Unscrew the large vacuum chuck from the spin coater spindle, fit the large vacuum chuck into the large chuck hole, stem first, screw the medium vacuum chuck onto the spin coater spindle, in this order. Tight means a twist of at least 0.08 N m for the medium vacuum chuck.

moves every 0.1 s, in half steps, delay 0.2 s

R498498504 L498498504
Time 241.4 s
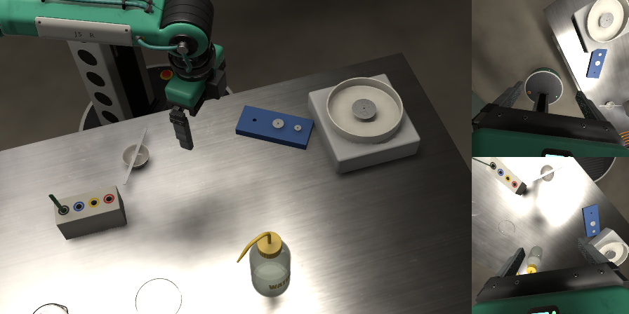C557 R474705407500600501542499591110e382641419 L521699512500600500458500409110e545663601

hold
R496498501500502500500
R491496495499506498500
R485496491500512497500
R481498490502516496500
R477500485502518496500
R473502483502522496500e476512499
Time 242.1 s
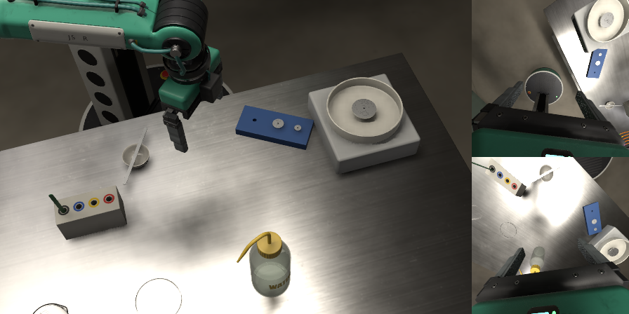C557 R472705406501600501548498588110e380642419 L521699513500600500458500409110e545663601

R469504481503526495500e472514500
R466506481503530495500
R465510479505532493500
R466514481508534494500
R468518482508536494500
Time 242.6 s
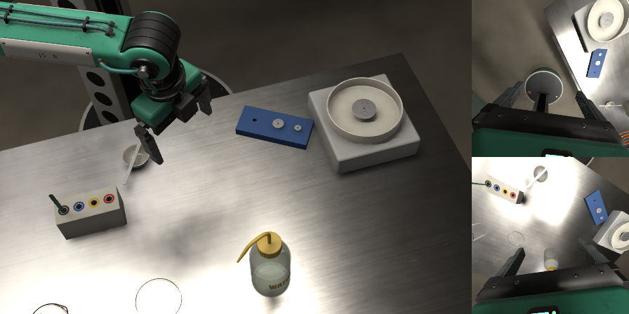C557 R465707400506600504567493574110e371647418 L521699513500600500458500409110e545663601

R467524485511538494500
R471528490512538493500
R479532494513538494500e474554493
R486536499515538496500e481560490
R494540505517538496500e487566487
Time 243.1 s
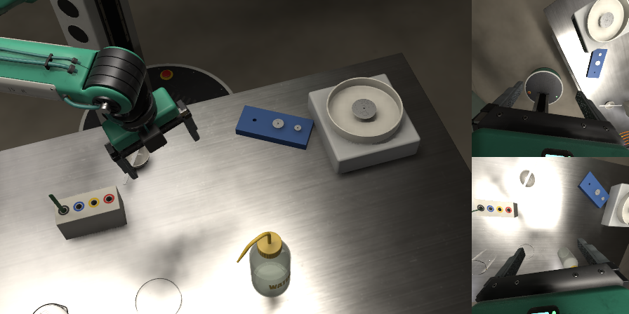C557 R457714395515598510587482545110e360660417 L521699512500600500458500409110e545663601

R503542510519536495500e490570488
R510544515519536498500e497572487
R519542520520536499500e506574485
R530538527520534499500e516576482 L500498503
R540536530520532502500
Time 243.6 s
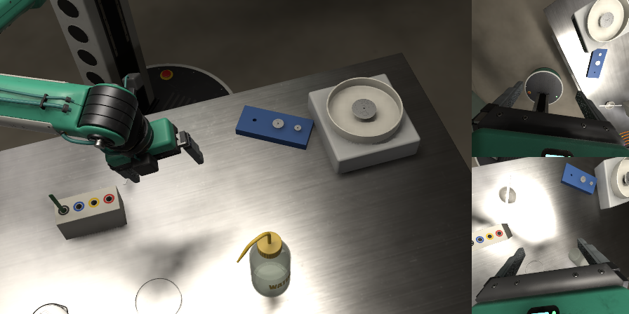C557 R458726397523595520596474508110e356677414 L521699512500600500458500409110e545664601

R545532533518530503500
R549528535518530506500e542558482 Le500504497
R553520540516528507500e549552481
R561514543515528509500e559546481
R562512545512526508500e560532482
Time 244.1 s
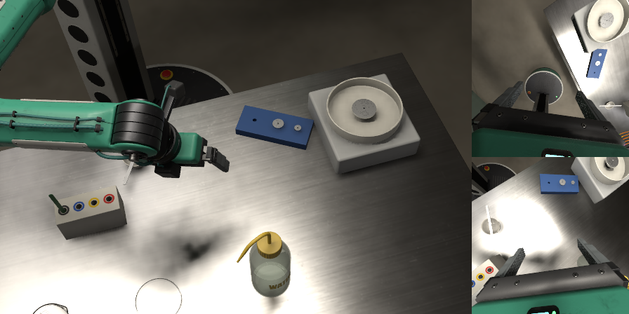C557 R469735405527592529595480476110e362693410 L521699512500600500458500409110e546664601

R559504545510524510500e560526485
R558498546508522509500e565516485
R558496546506520511500e564508487
R557490544503518510500e565502488
R551488544502518509500e562498491
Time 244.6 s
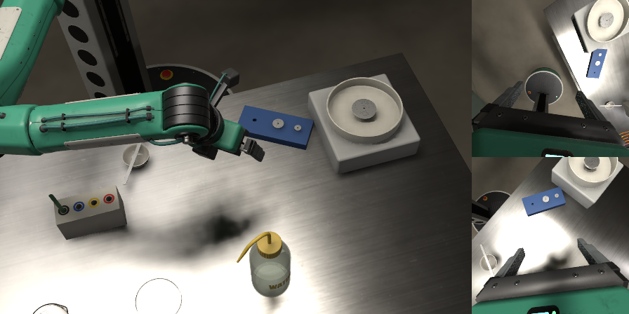C557 R485737416526591532589491455110e378701406 L521699512500600500458500409110e546664601

R547486542499518508500e556492493
R543484537499518508500e557488495
R539482535498516507500e553480496
R535482531495514507500e552478497
R530480527495514507500e546480499
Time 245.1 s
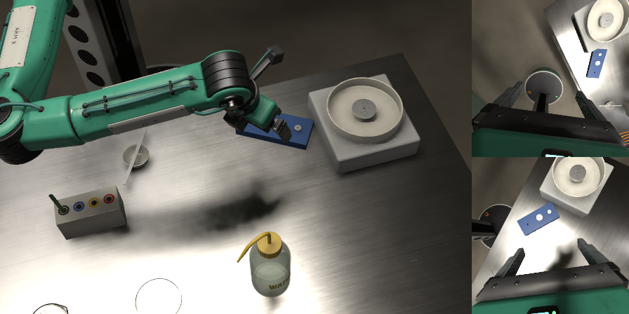C557 R499734427522593529579500439110e394700404 L521699512500600500458500409110e546663601

R526482525494512505500e541480500
R523484522495510504500e540478501
R518486519495510504500e531482500
R514486514494510502500e527486501
R510488512496508501500e521488504
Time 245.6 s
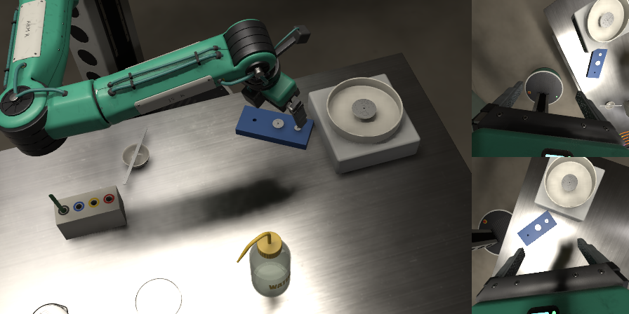C557 R507730434520596522571501430110e405694404 L521699512500600500458500409110e545664601

R508490509498504501500e517490502
R503494507498502501500e514494501
R501496504e506496501
hold
hold
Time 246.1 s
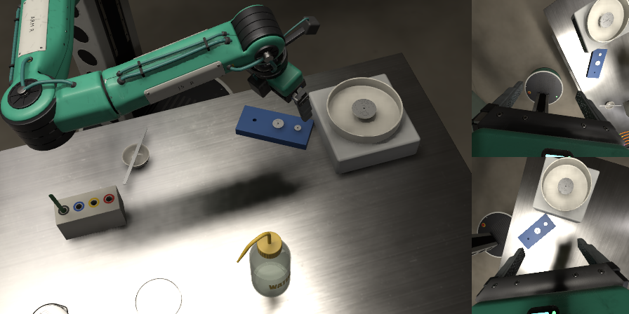C557 R510728436519597518568500426110e409690404 L521699512500600500458500409110e546663601

hold
hold
hold
R499496506
R498496507
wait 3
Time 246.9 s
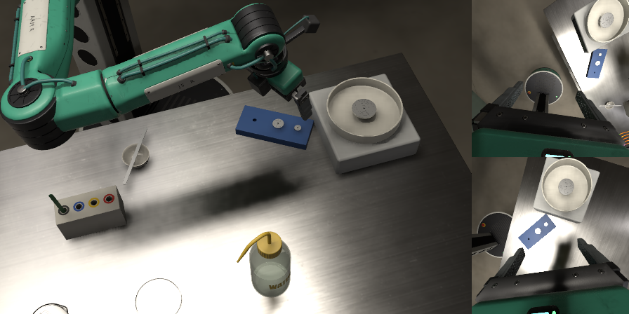C557 R510728436519597518568500426110e409690404 L521699512500600500458500409110e546664601

R520502509500502500460
R544506516500502500460
R567512523500502500460
R581514527500502500475
R592516531499502498500
R599518533499504498500
